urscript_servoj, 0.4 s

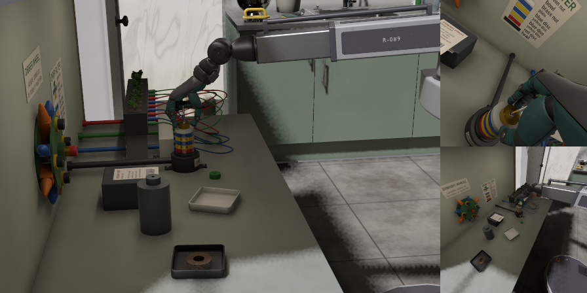R joints 15 85 177 2 -49 -5, 790 -174 941, -2 0 -100, 98 -20 -2, 38, tips 15 21 122, 24 74 123, 7 74 123, -8 30 73, -18 31 65. Torso joints 705. Camera 907 1580 1486, -12 -94 -33, -99 13 -2
servoj([0.2578, 1.4762, 0.177, 0.0424, -0.8503, -0.0802])
rq_move(151)
set_thumb([0.015, 0.021, 0.122])
set_index([0.024, 0.074, 0.123])
set_middle([0.007, 0.074, 0.123])
set_ring([-0.008, 0.030, 0.073])
set_little([-0.018, 0.031, 0.065])
set_torso([0.705])

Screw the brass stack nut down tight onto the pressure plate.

servoj([0.3670, 1.4836, 0.235, 0.5906, -1.1943, -1.1752])
rq_move(186)
set_thumb([0.015, 0.029, 0.122])
set_index([0.024, 0.067, 0.123])
set_middle([0.007, 0.066, 0.123])
set_ring([-0.008, 0.032, 0.078])
set_little([-0.018, 0.032, 0.071])
